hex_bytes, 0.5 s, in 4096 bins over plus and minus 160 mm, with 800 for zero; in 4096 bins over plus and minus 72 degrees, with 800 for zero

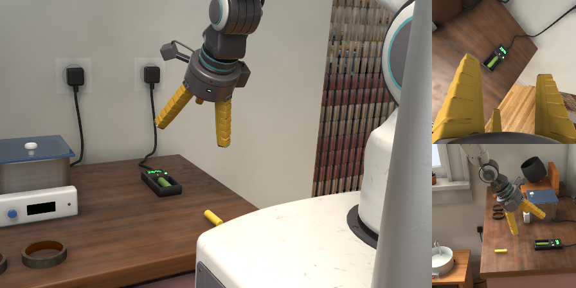R -32 205 849, -25 84 47, 9 -46 88, 101. Camera 352, 1 27 96, 100 -5 0

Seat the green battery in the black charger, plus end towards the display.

done
